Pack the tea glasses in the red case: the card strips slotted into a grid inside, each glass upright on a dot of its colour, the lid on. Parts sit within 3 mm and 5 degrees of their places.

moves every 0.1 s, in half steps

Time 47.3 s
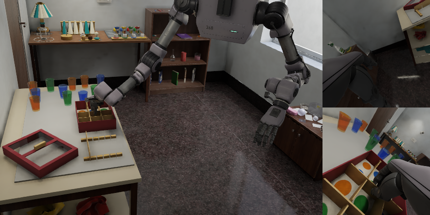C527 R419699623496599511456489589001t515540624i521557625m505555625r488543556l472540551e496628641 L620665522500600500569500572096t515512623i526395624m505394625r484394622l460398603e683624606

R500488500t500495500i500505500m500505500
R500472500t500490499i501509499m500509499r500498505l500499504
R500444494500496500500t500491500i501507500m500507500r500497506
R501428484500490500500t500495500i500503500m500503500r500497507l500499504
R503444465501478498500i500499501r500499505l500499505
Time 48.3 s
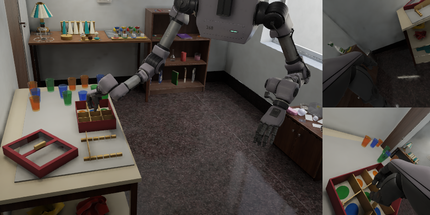C527 R421685606494599509428489568017t515531624i522563625m505562625r489540566l473538560e501630642 L620665522500600500569500572096t515512623i526395624m505394625r484394622l460398603e683624606

R506500434498460499500
R506500434498460499500
R505502436498460499500
R506500439498460499500
R507500437500460500500
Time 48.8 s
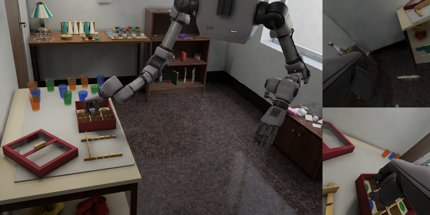C527 R422685589492600506408490538017t515531624i522563625m505562625r489540566l473538560e505631637 L620665522500600500569500572096t515512623i526395624m505394625r484394622l460398603e683624606

R505500436500462500500
R505500436498460499500
R505500436498460499500
R505500436498460499500
R505500436498460499500
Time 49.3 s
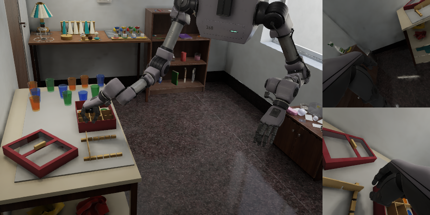C527 R424685573491600503400491504017t515531624i522563625m505562625r489540566l473538560e506631632 L620665522500600500569500572096t515512623i526395624m505394625r484394622l460398603e683624606

R505500436498460499500
R504500438501460498500
R505500436501460498500
R503502436498462499500
R505518442498466499500
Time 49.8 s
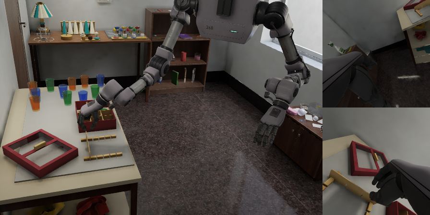C527 R425686556492600500405492469017t515531624i522563625m505562625r489540566l473538560e505628625 L620665522500600500569500572096t515512623i526395624m505394625r484394622l460398603e683624606

R505534455498472499500
R503538473498482499500
R501534490
R500520500
hold
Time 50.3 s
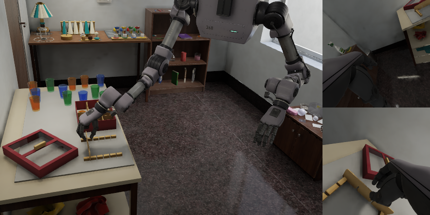C527 R425693550492600498411492456017t515531624i522563625m505562625r489540566l473538560e504625619 L620665522500600500569500572096t515512623i526395624m505394625r484394622l460398603e683624606

hold
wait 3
R499500502
hold
hold
hold
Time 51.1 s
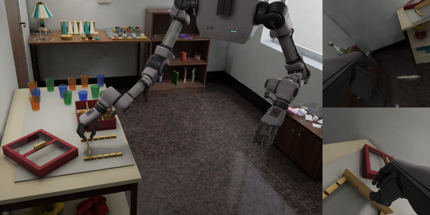C527 R425693550492600497411492456017t515531624i522563625m505562625r489540566l473538560e504625620 L620665522500600500569500572096t515512623i526395624m505394625r484394622l460398603e683624606

R499506497m500499500
R499514496t500503500i500496500m500496500
R500524494
R501530496t500503500i500496500m500496500
R499528497t500503500i500496500m500496500
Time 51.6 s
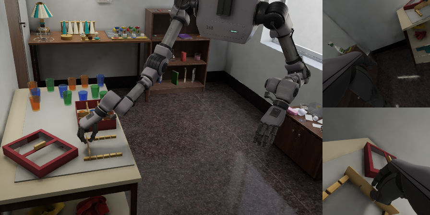C527 R425698549492600498411492456009t515534624i521559625m505558625r489540566l473538560e503623616 L620665522500600500569500572096t515512623i526395624m505394625r484394622l460398603e683624606

R500520500t500503500i500496500m500496500
R500510500t500503500i500496500m500496500
Rt500503500i500496500m500495500
Rt500503500i500496500m500496500
Rt500502500i500498500m500497500
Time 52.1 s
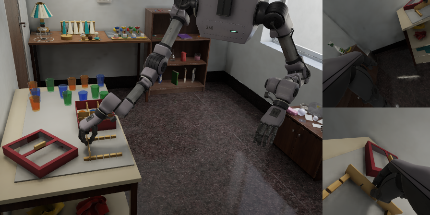C527 R425700549492600497410492456001t515537624i521554626m505552625r489540566l473538560e502621615 L620665522500600500569500572096t515512623i526395624m505394625r484394622l460398603e683624606

Rt502513495i500494497m500495497r500500499l500500499
Rt504526488i499487494m500489493r500500497l500500497
Rt505536480i499482490m500484489
Rt505533481r500500497
Rt505533482i498481491m500484490r500500497l500500498
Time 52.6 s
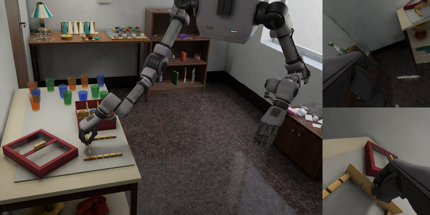C527 R425700549492600497410492456000t515541623i521553625m505551624r489540562l473538557e502622615 L620665522500600500569500572096t515512623i526395624m505394625r484394622l460398603e683624606

R500498500l500500498
R498488499r500500497l500500498
R497474501r500501497l500500498
R498446499
R499424502500502500500r500501498l500501498
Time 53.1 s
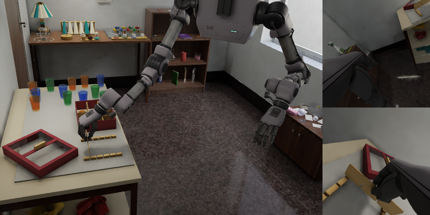C527 R425693549492600497410492456000t515541623i521553625m505551624r488541558l473538554e503624618 L620665522500600500569500572096t515512623i526395624m505394625r484394622l460398603e683624606

R499414516500510500500
R496420537500520500500
R494450555500528500500r500501499l500501499
R493480565500534500500
R492496571500538500500
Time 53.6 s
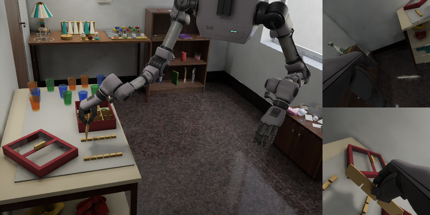C527 R424679561491600499403491477000t515541623i521553625m505551624r488542556l472539552e505629628 L620665522500600500569500572096t515512623i526395624m505394625r484394622l460398603e683624606

R492498573500538500500i498480490r500501499l500501499
R492500573499538502500
R490502573499538502500
R491502571500538500500
R491500571500538500500
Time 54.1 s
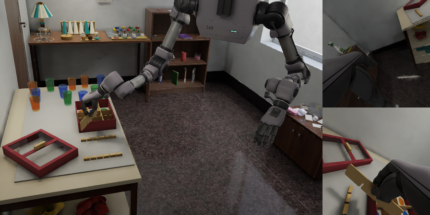C527 R421679580491600500401491511000t515541623i521553625m505551624r488543555l472540551e505631638 L620665522500600500569500572096t515512623i526395624m505394625r484394622l460398603e683624606

R491500571499538502500
R492500573499538502500
R492500573500538500500
R491498571500538500500
R491500571500538500500
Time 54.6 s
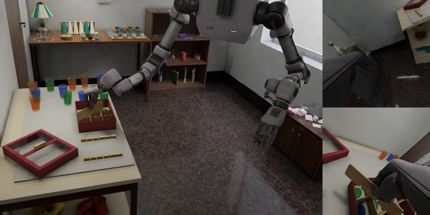C527 R419679599490600503411490544000t515541623i521553625m505551624r488543555l472540551e502632647 L620665522500600500569500572096t515512623i526395624m505394625r484394622l460398603e683624606

R492500573500538500500
R492500573500538500500
R492500573500540500500
R490498573499540502500
R491498571499538502500
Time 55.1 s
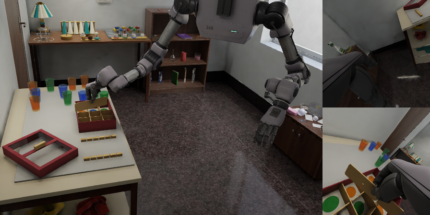C527 R417679618491599505431490572000t515541623i521553625m505551624r488543555l472540551e497630655 L620665522500600500569500572096t515512623i526395624m505394625r484394622l460398603e683624606

R492500573500538500500
R492500573500538500500
R491504571500534500500
R492508567500528500500
R493510551500518500500
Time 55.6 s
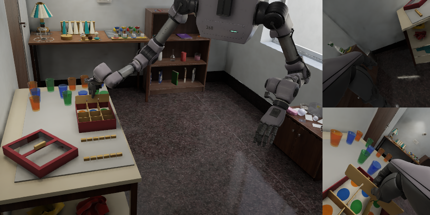C527 R415680636492599507455491589000t515541623i521553625m505551624r488543555l472540551e491626664 L620665522500600500569500572096t515512623i526395624m505394625r484394622l460398603e683624606

R497512535
hold
R501504504
hold
hold
R500508500501500503500
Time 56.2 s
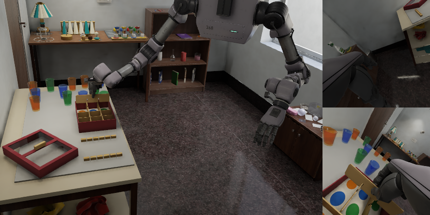C527 R414681639492599507456491589000t515541623i521553625m505551624r488543555l472540551e491625667 L620665522500600500569500572096t515512623i526395624m505394625r484394622l460398603e683624606

R501514498501500504500
R501518498501500504500t504532482m500485491
R500516500
R499514502
R502510501
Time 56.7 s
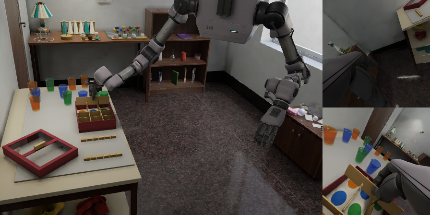C527 R414685639490599507457489589000t515541623i521553625m505551624r488543555l472540551e492626665 L620665522500600500569500572096t515512623i526395624m505394625r484394622l460398603e683624606

R502508501
R502506501
R500508500501500496500
R500510500503500492500
R498510499503500492500
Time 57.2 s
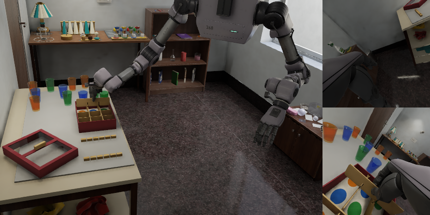C527 R415688639492599508456489589000t515541623i521553625m505551624r488543555l472540551e492626663 L620665522500600500569500572096t515512623i526395624m505394625r484394622l460398603e683624606

R498510499502500494500
R500518500501500496500
R500524500
R502528501
R500526500
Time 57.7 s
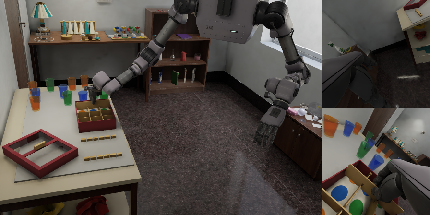C527 R414692639495599509456490589000t515541623i521553625m505551624r488543555l472540551e492627659 L620665522500600500569500572096t515512623i526395624m505394625r484394622l460398603e683624606

R500526500
R503526499
R501524498
R502524501
R500516500
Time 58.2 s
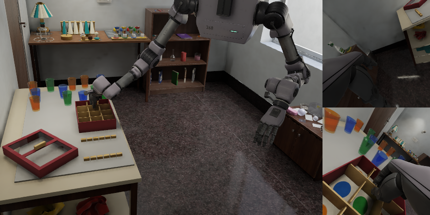C527 R415699639495599509456490589000t515541623i521553625m505551624r488543555l472540551e493627655 L620665522500600500569500572096t515512623i526395624m505394625r484394622l460398603e683624606

hold
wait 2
R500500500t503525488i499484492m500488493
R500502500t501509497i500494498m500496498
Rt500499500i500501500m500501500
hold
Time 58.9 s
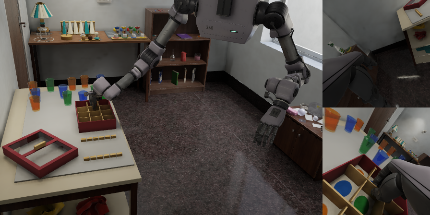C527 R415700639495599509456490589000t515539623i521554625m505552625r488543555l472540551e493627654 L620665522500600500569500572096t515512623i526395624m505394625r484394622l460398603e683624606

Ri500501500m500501500
R500498500t500500499i500501500
R500488500t500498500i500503500m500503500
R499474502t500493500i501507500m500509500r500499503l500499502
R497448501t500488501i501510500m500513500r500499505l501498505
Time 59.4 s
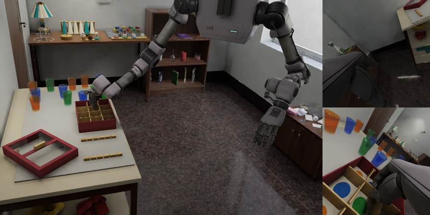C527 R415696639495599509456490589010t515534623i522560625m505559625r488542557l472539552e493627656 L620665522500600500569500572096t515512623i526395624m505394625r484394622l460398603e683624606

R501426498t500487501i501511500m500513500r500499506l501498506
R508416488501492498500t500488501i501511500m500512500r500499506l500499505
R519422477499484497500t500489500i501511500m500511500r500499505l500500504
R530450462499474497500t500489500i501511500m500511500r500499504l500500502
R540478452499466496500t500488500i501511500m500511500
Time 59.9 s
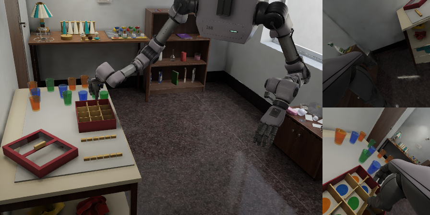C527 R419679633495600508444491582046t515516624i523577625m505578625r489540565l473538559e493626666 L620666522500600500569500572096t515512623i526395624m505394625r484394622l460398603e683624606

R543498447499464496500t500488500i501511500m500511500
R543502447497464497500t500489500i501511500m500511500
R542502447497462497500l500500501
R542502447499462496500
R542500447499462496500
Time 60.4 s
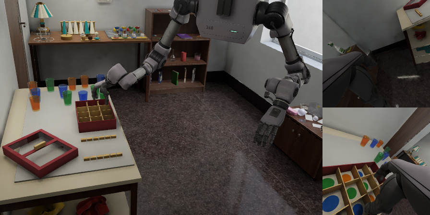C527 R430679619496600505420494559071t515504624i524589625m505590625r489540566l473538560e503631666 L620665522500600500569500572096t515512623i526395624m505394625r484394622l460398603e683624606

R542500447497464497500
R541500448497464497500
R542502447497462497500
R542502447497462497500
R542500447497464497500
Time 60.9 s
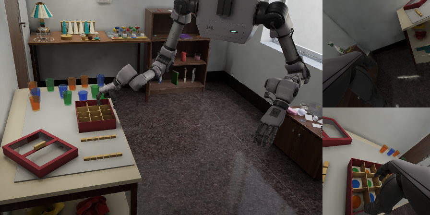C527 R441679605498600502404497529072t515503624i524590625m505590625r489540566l473538560e514635663 L620665522500600500569500572096t515512623i526395624m505394625r484394622l460398603e683624606

R541500448499464497500
R539500448499464497500
R537500453497466497500
R533500459497470497500
R525500470499478497500
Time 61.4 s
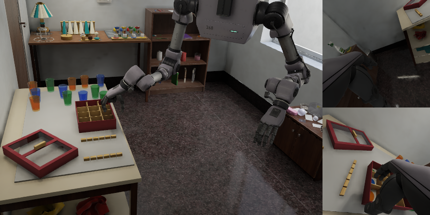C527 R450679593499600501400499500072t515503624i524590625m505590625r489540566l473538560e523638660 L620665522500600500569500572096t515512623i526395624m505394625r484394622l460398603e683624606

R515500480499486497500
hold
R501500498
hold
hold
B502499498
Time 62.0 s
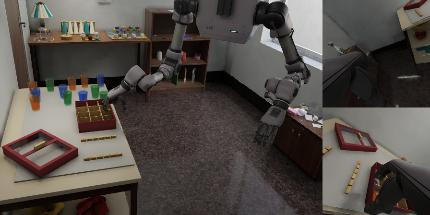C527 R452679591500600500400500496072t515503624i524590625m505590625r489540566l473538560e524638659 L620665522500600500569500572096t515512623i526395624m505394625r484394622l460398603e683624606

B507498490
B514496478
B522494465
B530492454
B537490444
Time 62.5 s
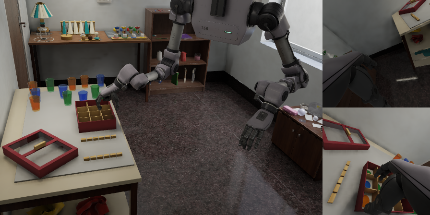C527 R440679599500600500400500507072t515503624i524590625m505590625r489540566l473538560e521638658 L600666512500600500577500564096t515512623i526395624m505394625r484394622l460398603e674624591

B542488436
B546486430
B549485424
B552484420
B553483417
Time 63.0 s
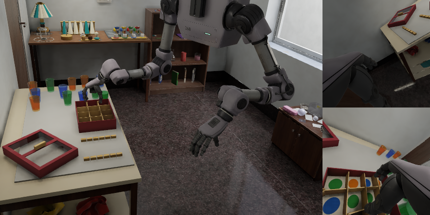C527 R416679623500600500406501533072t515503624i524590625m505590625r489540566l473538560e510638659 L547665496500600500591500541096t515512623i526395624m505394625r484394622l460398603e640624555

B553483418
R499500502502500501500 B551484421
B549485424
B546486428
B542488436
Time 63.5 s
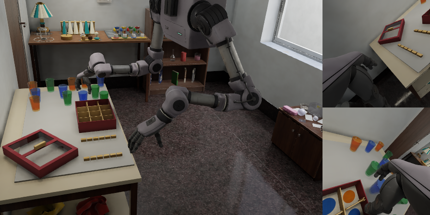C527 R398679653500600500418500558072t515503624i524590625m505590625r489540566l473538560e498638662 L490665496500600500599500515096t515512623i526395624m505394625r484394622l460398603e595624526

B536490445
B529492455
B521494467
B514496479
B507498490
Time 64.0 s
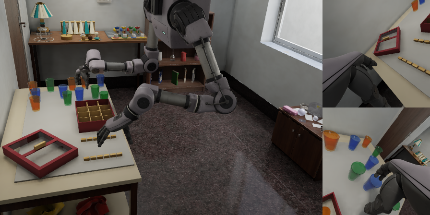C527 R393679669500600500426500568072t515503624i524590625m505590625r489540566l473538560e493638665 L463665501500600500600500502096t515512623i526395624m505394625r484394622l460398603e568624516

hold
hold
hold
hold
R493502508
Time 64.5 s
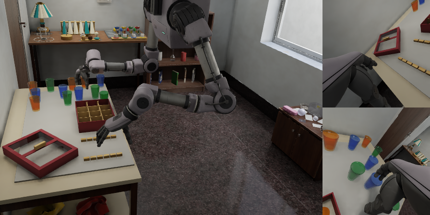C527 R393679669500600500426500568072t515503624i524590625m505590625r489540566l473538560e493638665 L464665501500600500600500502096t515512623i526395624m505394625r484394622l460398603e568624516

R488508517
R475514536
R466518550
R461520559
R462520555
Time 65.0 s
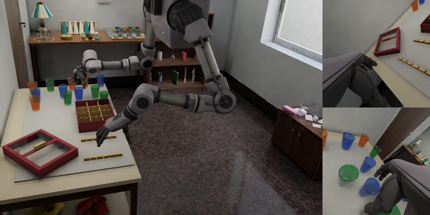C527 R386683680500600500426500568072t515503624i524590625m505590625r489540566l473538560e487636673 L464665501500600500600500502096t515512623i526395624m505394625r484394622l460398603e568624516

R471516541
R483510526
R492506512
R497500503
R500500500
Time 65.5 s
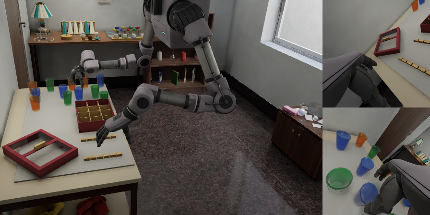C527 R382685684500600500426500568072t515503624i524590625m505590625r489540566l473538560e482634677 L464665501500600500600500502096t515512623i526395624m505394625r484394622l460398603e568624516

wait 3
R501500498
hold
R501500498
hold
hold
R499506496t500505500i500496500m500496500
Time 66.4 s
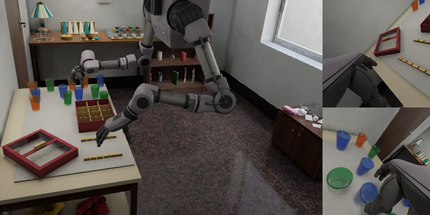C527 R382685684500600500427500568072t515503624i524590625m505590625r489540566l473538560e483634677 L464665501500600500600500502096t515512623i526395624m505394625r484394622l460398603e567624516

R501514492t500506500i499495500m500495500
R503526492t500506500i499495500m500495500
R501532496t500505500i500495500m500495500
R500530500t500505500i500495500m500495500
R500522500t500505500i500495500m500495500
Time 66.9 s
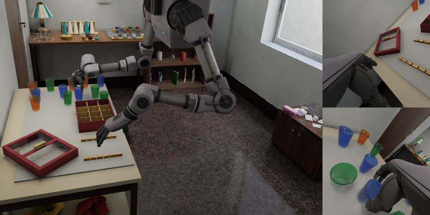C527 R383691683500600500427500568057t515511624i524582625m505583625r489540566l473538560e482635674 L464665501500600500600500502096t515512623i526395624m505394625r484394622l460398603e568624516

Rt500504500i500495500m500495500
R500504500t500504500i500495500m500495500
Rt500499500i500495500m500500501
Rt500503500i500499500m500499500
Rt501510499i500498499m500497499r500500498l500500498
Rt501516498i500495499m500494498r500500497
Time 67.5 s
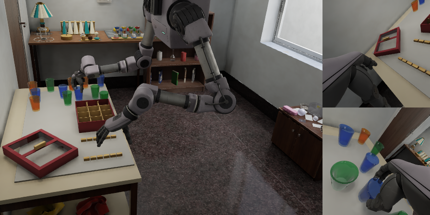C527 R383692683500600500427500568050t515514624i523578625m505579625r489540565l473538560e482635673 L464665501500600500600500502096t515512623i526395624m505394625r484394622l460398603e567624516

Rl500500497
R500498500t501515498i499492499m500492498r500500497
R500488500r500500497l500500498
R500470500l500500498
R499444502m500492499r500500497l500500498
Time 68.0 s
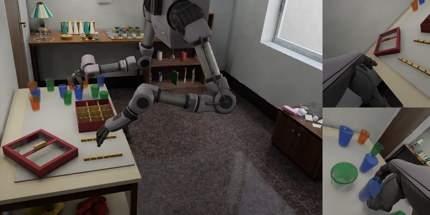C527 R383690683500600500427500568048t515515624i523578625m505579625r489540561l473538556e483635674 L464665501500600500600500502096t515512623i526395624m505394625r484394622l460398603e568624516

R500420500
R501398498500498500500r500501497l500501498
R506394489500494500500
R523422470500482500500
R540460450498470499500r500501499l500501498
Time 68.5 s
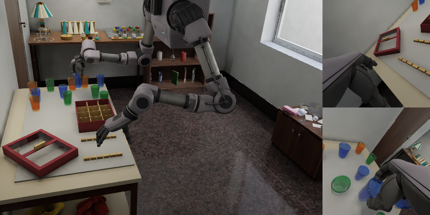C527 R384667681499600500423499564048t515515624i523577625m505579625r488541557l473539553e484634680 L463665501500600500600500502096t515512623i526395624m505394625r484394622l460398603e568624516

R551486437499462497500
R550496435500460500500
R547498436500462500500
R549500437498462499500
R549500437498460499500
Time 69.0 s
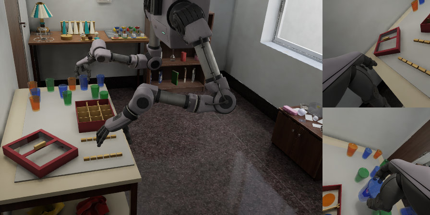C527 R398666664500600500406500534048t515515624i523577625m505579625r488542556l472540552e498636673 L464665501500600500600500502096t515512623i526395624m505394625r484394622l460398603e567624516

R550500435498460499500
R549500437500462500500
R547506438500462500500
R538526450500468500500
R529546465498478499500
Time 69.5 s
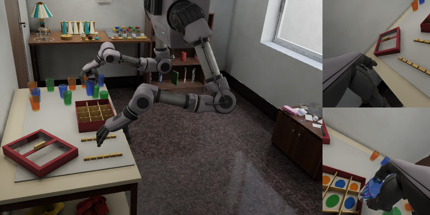C527 R409668649499600501400499502048t515515624i523577625m505579625r488542556l472540552e512637660 L464665501500600500600500502096t515512623i526395624m505394625r484394622l460398603e567624516

R517548481
R506536494498496499500
R498518499
hold
R500500500
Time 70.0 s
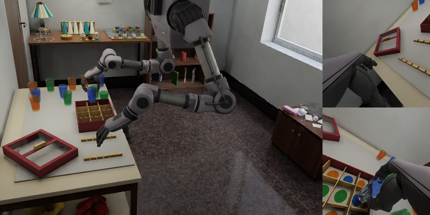C527 R411675646500600499400500496048t515515624i523577625m505579625r488542556l472540552e515637659 L464665501500600500600500502096t515512623i526395624m505394625r484394622l460398603e567624516

hold
hold
R502508501502500501500
R504520499504500501500
R505540498
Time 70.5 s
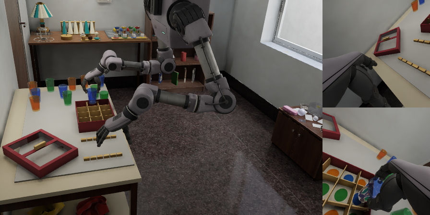C527 R412678646499600501400499496048t515515624i523577625m505579625r488542556l472540552e516636658 L464665501500600500600500502096t515512623i526395624m505394625r484394622l460398603e567624516

R503554499
R500558500
R499550502
R500536500
R500522500
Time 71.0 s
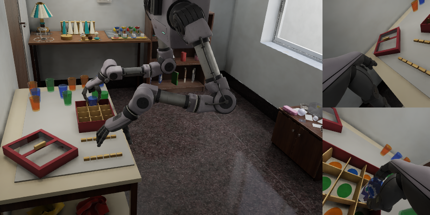C527 R412691646499600501400499496048t515515624i523577625m505579625r488542556l472540552e517636658 L464665501500600500600500502096t515512623i526395624m505394625r484394622l460398603e567624516

R500512500
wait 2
R500502500t501511499i500494500m500494499r500501499l500501499
Rt500504500i500498500m500498500r500501500l500500499
R500504500t500499500i500501500m500501500r500499500l500499500
Rr500499501l500499501
Ri500501500m500501500
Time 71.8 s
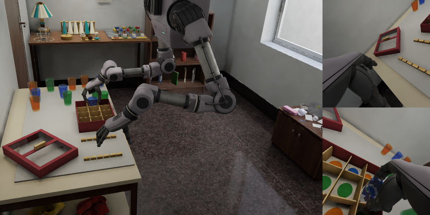C527 R412692646499600501400499496051t514513624i523579625m505580625r488542557l472539552e517636658 L464665501500600500600500502096t515512623i526395624m505394625r484394622l460398603e567624516

R500498500t500499500i500501500m500501500
R500486500t500497500i500503500m500503500
R500470500t500493500i501507500m500506500r500499502l500500502
R497442503t500493500i501508500m500507500r500499505l500499504
R492426512r500499505l500499505
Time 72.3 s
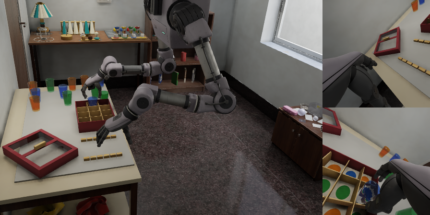C527 R412684646499600501400499496065t514507624i524586625m505586625r488541560l473539555e517636658 L464665501500600500600500502096t515512623i526395624m505394625r484394622l460398603e568624516

R474436540r500499506l500499505
R455460571r500499505
R441482592
R437494597t501500500l500500501
R438500595
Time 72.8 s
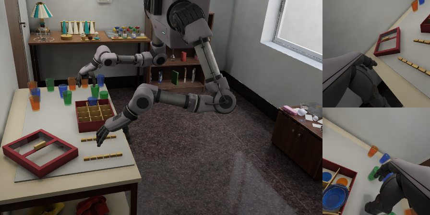C527 R399676666500600501400500496067t515505624i524587625m505588625r489540566l473538559e504633684 L464665501500600500600500502096t515512623i526395624m505394625r484394622l460398603e568624516

R437500597
R437500599
R437498597500502500500
R438500595
R438500595500500500500
